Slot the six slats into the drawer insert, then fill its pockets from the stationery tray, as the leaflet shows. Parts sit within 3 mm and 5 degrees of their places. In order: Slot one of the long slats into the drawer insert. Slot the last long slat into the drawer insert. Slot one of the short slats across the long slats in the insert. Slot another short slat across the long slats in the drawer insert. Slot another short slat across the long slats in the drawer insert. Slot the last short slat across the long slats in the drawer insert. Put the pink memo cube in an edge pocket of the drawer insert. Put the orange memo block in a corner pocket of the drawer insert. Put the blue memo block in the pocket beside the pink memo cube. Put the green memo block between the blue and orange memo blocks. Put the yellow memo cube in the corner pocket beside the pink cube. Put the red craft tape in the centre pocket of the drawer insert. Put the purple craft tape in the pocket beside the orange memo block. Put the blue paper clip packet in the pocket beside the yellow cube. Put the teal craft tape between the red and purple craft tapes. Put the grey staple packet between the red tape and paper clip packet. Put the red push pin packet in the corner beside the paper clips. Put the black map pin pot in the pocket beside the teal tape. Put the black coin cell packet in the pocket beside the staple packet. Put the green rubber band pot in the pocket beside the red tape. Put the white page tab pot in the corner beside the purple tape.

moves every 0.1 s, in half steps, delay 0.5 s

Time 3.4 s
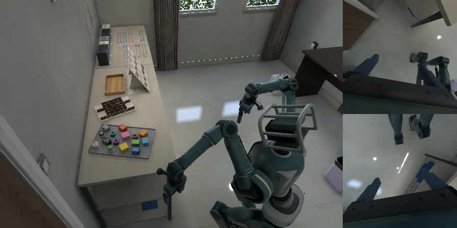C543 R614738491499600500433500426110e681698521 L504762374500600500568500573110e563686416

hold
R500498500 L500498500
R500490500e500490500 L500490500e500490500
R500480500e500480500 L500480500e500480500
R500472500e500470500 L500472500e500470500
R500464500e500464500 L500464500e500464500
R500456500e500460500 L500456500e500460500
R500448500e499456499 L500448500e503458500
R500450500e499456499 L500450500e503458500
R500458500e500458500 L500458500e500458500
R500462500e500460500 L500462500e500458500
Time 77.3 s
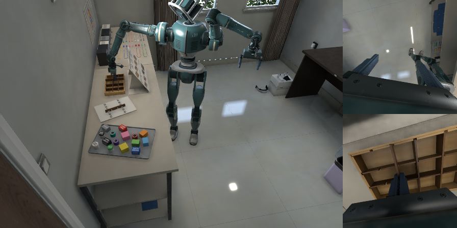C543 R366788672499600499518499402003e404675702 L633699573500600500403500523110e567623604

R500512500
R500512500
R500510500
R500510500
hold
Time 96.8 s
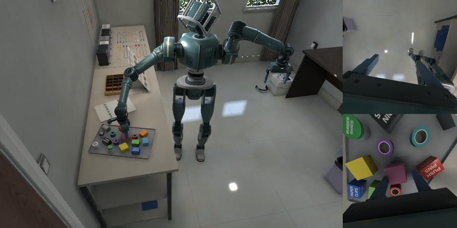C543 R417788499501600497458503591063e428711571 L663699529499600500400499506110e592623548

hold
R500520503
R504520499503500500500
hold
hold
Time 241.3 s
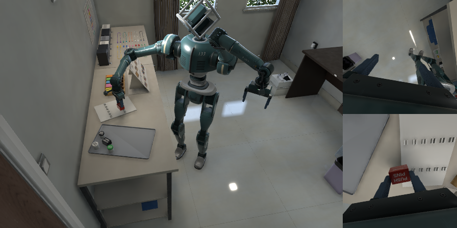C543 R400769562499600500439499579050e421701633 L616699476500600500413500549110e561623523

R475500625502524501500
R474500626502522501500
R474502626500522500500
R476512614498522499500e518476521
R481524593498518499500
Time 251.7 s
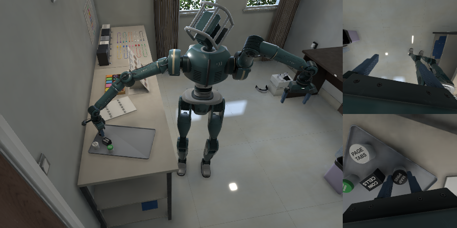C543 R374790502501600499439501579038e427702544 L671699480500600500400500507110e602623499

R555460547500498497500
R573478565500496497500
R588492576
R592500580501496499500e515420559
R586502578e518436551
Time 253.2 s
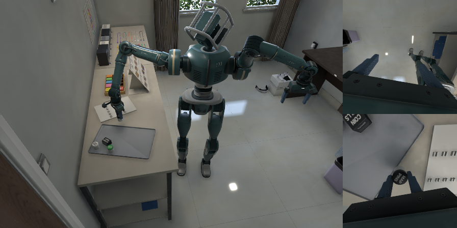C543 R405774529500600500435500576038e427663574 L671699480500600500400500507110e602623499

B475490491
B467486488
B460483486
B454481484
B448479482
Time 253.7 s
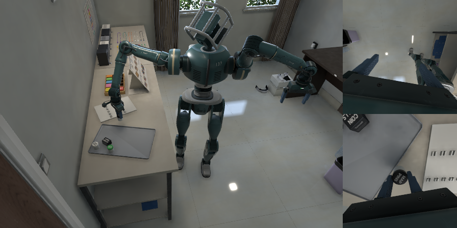C543 R404774532500600500436500576038e426663575 L670699481500600501400500507110e601623500

B444478480
B440476478
B437475478
B436475478
B436475477
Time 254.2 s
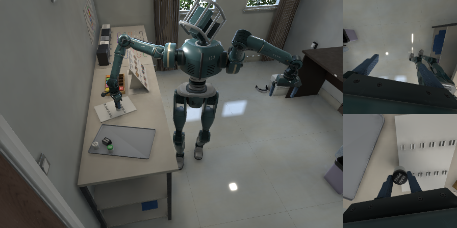C543 R395774562500600500440500580038e420663601 L659699497500600501401500513110e592623518

B437475477
B439475478
B443477480
B448479481
B453481483
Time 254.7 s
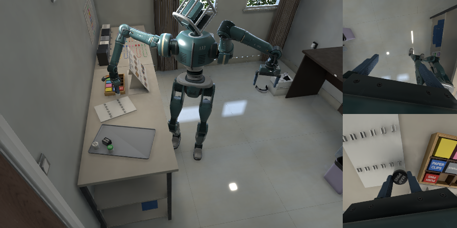C543 R385774610500600500447500584038e414663647 L642699524500600500402500521110e578623550

B460484486
B467486488
B474489490
B483493494
B491496497
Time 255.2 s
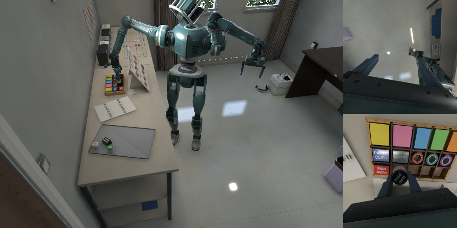C543 R379774657500600500453500589038e411663692 L629699550500600500404500529110e566623582

R499498497502500501500
hold
hold
hold
R502500501
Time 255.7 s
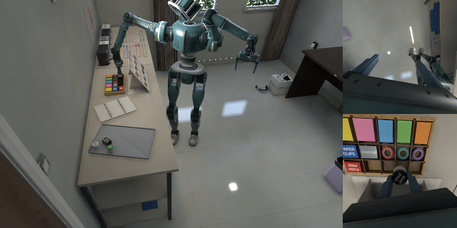C543 R378774679500600500457500590038e411663715 L623699563500600500405500532110e561623599

hold
hold
hold
hold
hold
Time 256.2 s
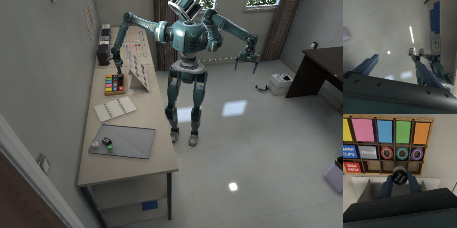C543 R378774679500600500457500590038e411663716 L623699563500600500405500532110e561623600

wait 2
R500520504
R500540509
R498554508
R500556504
R502548501
R500532500499500502500
R500516500
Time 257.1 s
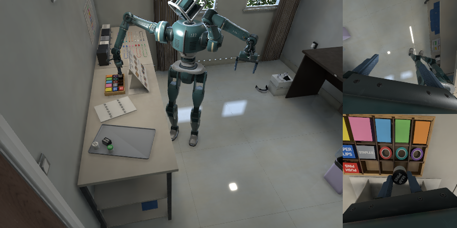C543 R378777680500600500457500590038e410664716 L623699563500600500405500532110e561623600

hold
R500500500
hold
hold
hold
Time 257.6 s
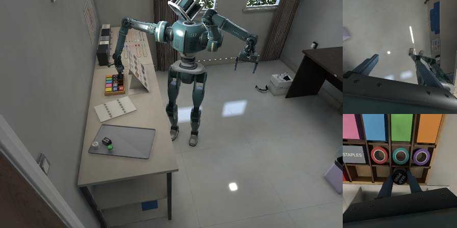C543 R378788680499600500457500590038e407672712 L623699563500600500405500532110e561623600

hold
hold
hold
R501500498
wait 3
R500502500
R500504500
hold
R500502500500500500510
R500500500500500500508
hold
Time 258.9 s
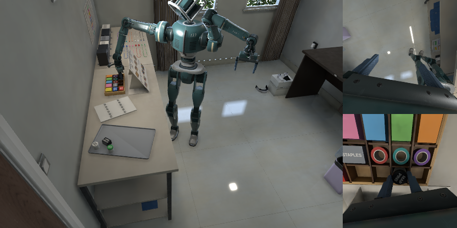C543 R378789680499600500457500590038e407672711 L623699563500600500405500532110e561623600

hold
hold
hold
R500482500
R497462494500500500503
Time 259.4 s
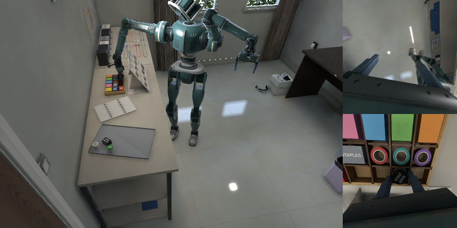C543 R378789680499600500457500590046e406672711 L623699563500600500405500532110e561623600

R485452469500494500500
R472452443500488500506
R461472419500482500500
R455494404501478498506
R451502395500476500500
R450502397500476500504
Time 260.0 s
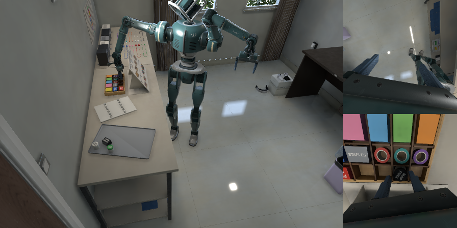C543 R377784679499600500456500590049e407670712 L623699563500600500405500532110e561623600

R450502397500476500500
R452502398499476502500
R455502404499478502500e495560406
R461504419502482501500
R473510446501488503500
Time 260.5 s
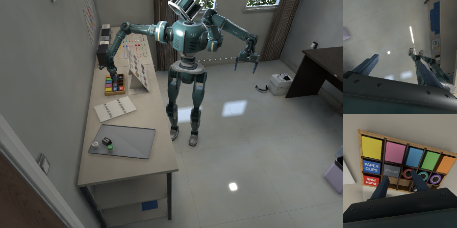C543 R366779654500600500440500580064e404680706 L623699563500600500405500532110e561623600

R489518475501494503500
R494512494
hold
hold
R500502500
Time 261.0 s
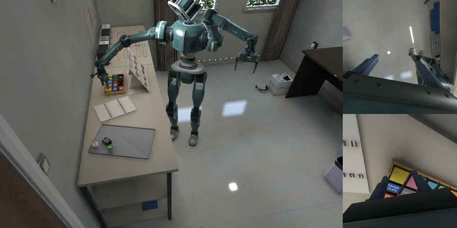C543 R354780630501600500426501567065e402699683 L623699563500600500405500532110e561623600

hold
B501500500
B504502501
B511506503
B520510505
B528513507
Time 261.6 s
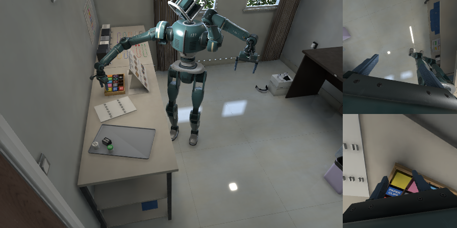C543 R353782628500600500425500566065e403701678 L623699563500600500405500532110e561623600

B536517509
B542520511
B548523512
B552526513
B556528514
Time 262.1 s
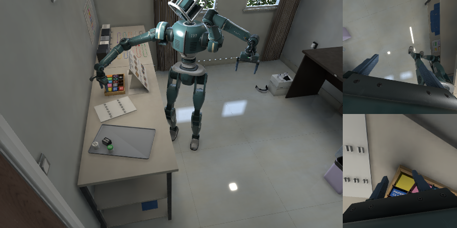C543 R354782622500600500424500565065e404701671 L625699559500600500405500531110e562623595

B559529515
B561530516
R500500500 B561530516
B561530516
B559529515
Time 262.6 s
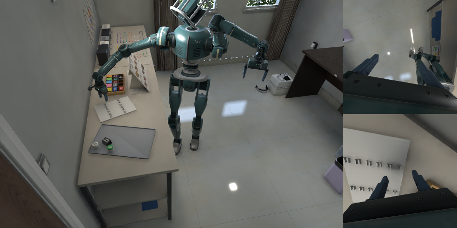C543 R360782588500600500421500562065e408701640 L633699536500600500404500527110e569623570

B557527514
B553526514
B547523513
B543521511
B536517509
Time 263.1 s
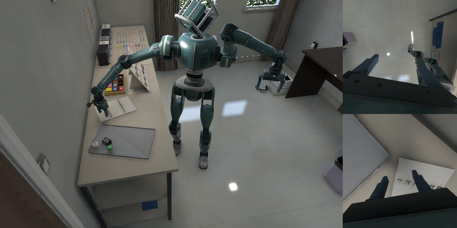C543 R371782540500600500418500557065e415701595 L647699505500600500402500522110e581623535

B529514507
B521510505
B513506503
hold
hold
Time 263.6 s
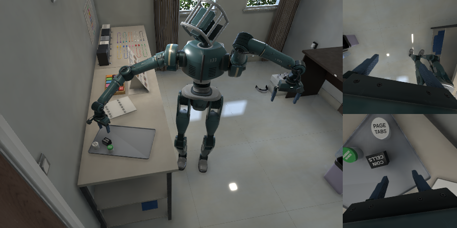C543 R382782501500600501415499553065e424701558 L659699480500600500401499517110e592623506

hold
hold
hold
hold
hold
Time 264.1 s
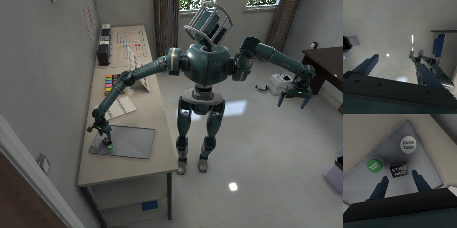C543 R387782487500600501414499551065e427701545 L664699471500600501401499515110e596623496

hold
hold
hold
R499520494
R500538490
R502542491
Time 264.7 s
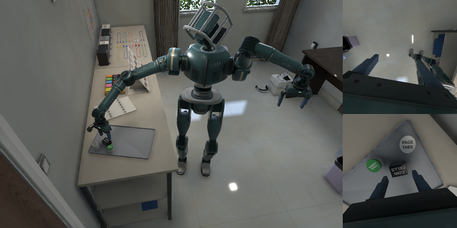C543 R386782488500600500414500551065e427701545 L664699471500600500401500515110e596623496

R500532497
R500518500
hold
hold
R500500500500500500460
R500500500500500500460
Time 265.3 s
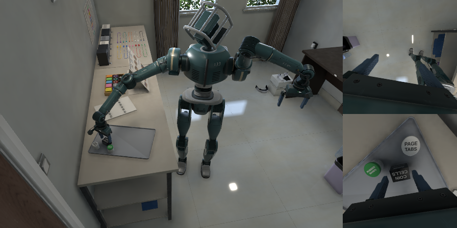C543 R387788486500600500414500551065e429705541 L664699471500600500401500515110e596623496

R500500500500500500460
R500500500500500500460
R500500500500500500490
R500500500500500500490
R500500500500500500490
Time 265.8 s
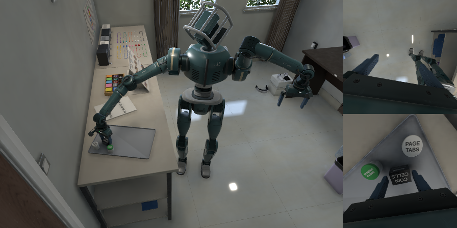C543 R387790486500600500414500551060e430706540 L664699471500600500401500515110e596623496

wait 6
R499500502
hold
hold
R500480500
R500460500
R500440500
R501428506500502500500
R506434536500512500500
R516450572500524497500
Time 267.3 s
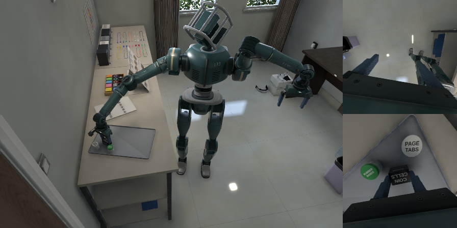C543 R387790487500600500414500551050e430706540 L664699471500600500401500515110e596623496

R521472600500532497500
R525490614500536497500
R527502618501538498500
R526502620501540498500
R525502618501540498500
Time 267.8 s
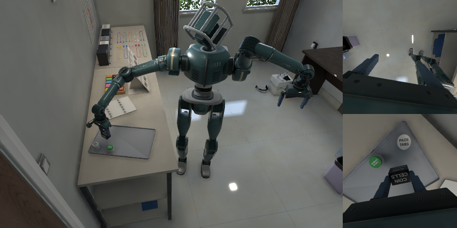C543 R387774492499600500417499556050e425697550 L664699471500600500401500515110e596623496

R523500617498538499500e518432556
R522500609500534500500
R520502592500530500500
R513512560501520498500
R507518529501510498500
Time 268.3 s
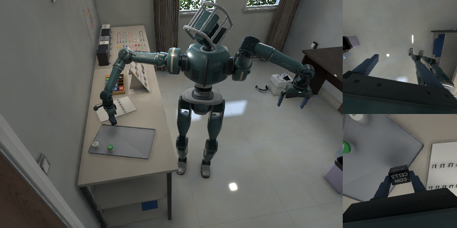C543 R394771522500600500442500581050e423677575 L664699471500600500401500515110e596623496

R501514508
hold
hold
hold
R500500500 B497499499
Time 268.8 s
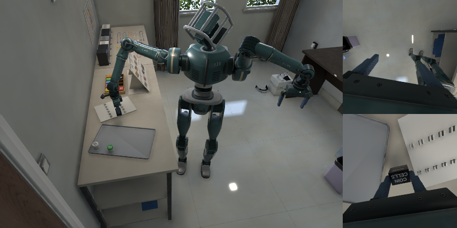C543 R399773546500600500465500594050e428663586 L664699471500600500401500515110e596623496

B490495496
B480490493
R499500504 B469486489
B460483486
B453479483
B447476481
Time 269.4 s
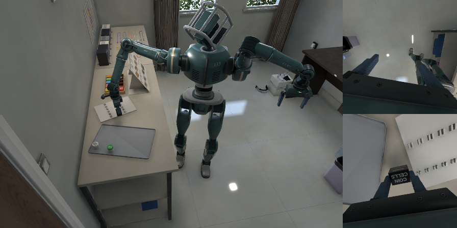C543 R399774546500600500466500594050e428663586 L664699471500600500401500515110e596623497

B443474480
B441474479
B441474479
B443475480
B446476481
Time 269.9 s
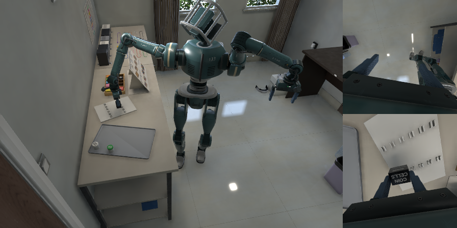C543 R393774573500600500470500595050e424663611 L655699486500600501402499519110e588623514

B452479483
B460482485
B469486489
B478490492
B488495496
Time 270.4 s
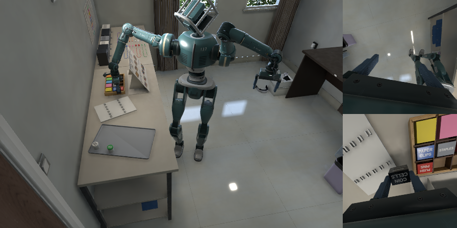C543 R386774620500600500477500597050e419663656 L639699513500600500404500527110e575623546

hold
hold
hold
hold
hold
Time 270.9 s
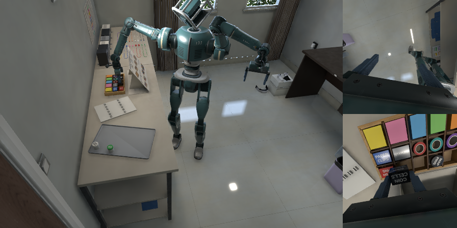C543 R383775650500600500482500598050e418663684 L631699531500600500405500532110e568623567

hold
hold
hold
hold
hold
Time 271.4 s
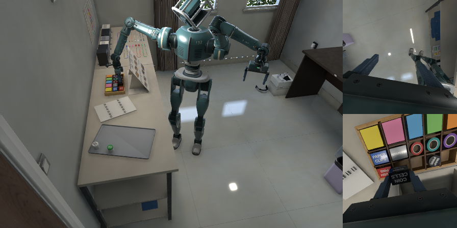C543 R383774651500600500482500598050e418663685 L630699531500600500405500532110e568623568

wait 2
R501516507
R499534513499500502500
R498542512
R498542508
R500536504
R501530503
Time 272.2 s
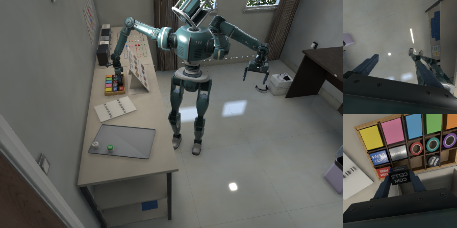C543 R383774651500600500482500598050e418663686 L630699531500600500405500532110e568623568

R501526503
R499522502
R500514500
hold
hold
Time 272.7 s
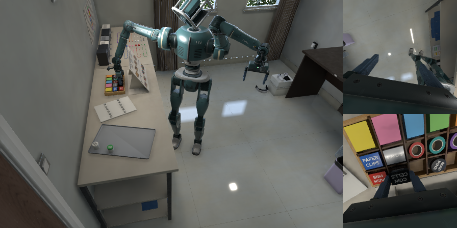C543 R382785654500600500483500598050e415669682 L630699531500600500405500532110e568623568

hold
hold
hold
hold
hold
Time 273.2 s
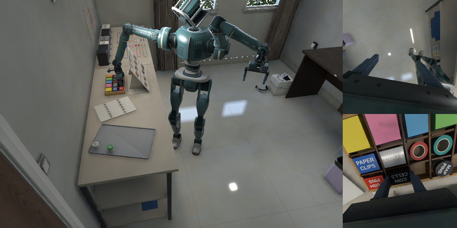C543 R382790654500600500483500598050e414672681 L630699531500600500405500532110e568623568

hold
R501500498
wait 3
R498502499
R498504499
hold
R500502500500500500510
R500502500500500500504
R501502498
R502502497
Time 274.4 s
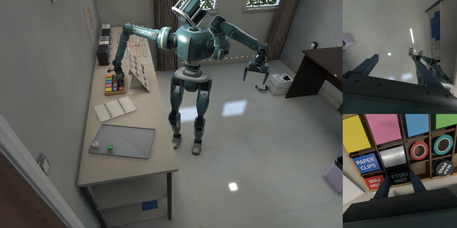C543 R382790654500600500483500598050e414672680 L630699531500600500405500532110e568623568

R501500494
hold
R501498498
R500492500
R499486502
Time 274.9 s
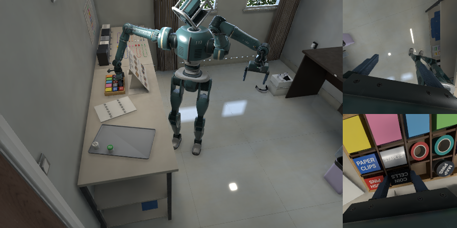C543 R382790654500600500483500598054e414672680 L630699531500600500405500532110e568623568

R499488502
hold
hold
hold
R501482498
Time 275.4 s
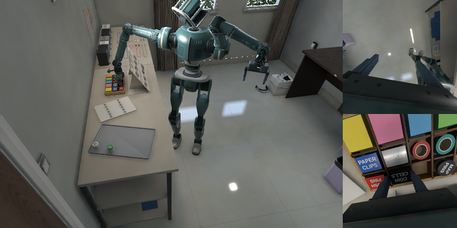C543 R383789653500600500483500598054e414672680 L630699531500600500405500532110e568623568

R498464492500496500500
R485458466500478500500
R473462434498456499500
R465480412498442499500
R461496402500436500500
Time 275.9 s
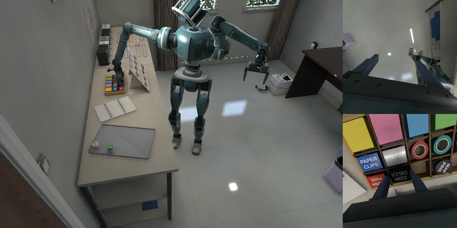C543 R383787653500600500483500598054e414671681 L630699531500600500405500532110e568623568

R458502394500432500500
R457502396500434500500
R457502396500434500500
R459502397499434502500
R462502408501440503500
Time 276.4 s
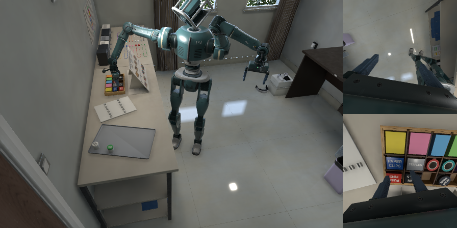C543 R376779638500600499450501586054e414671680 L630699531500600500405500532110e568623568

R468504422501448503500e499542424
R480510450500466500500
R490516476500484500500
R496514495
hold
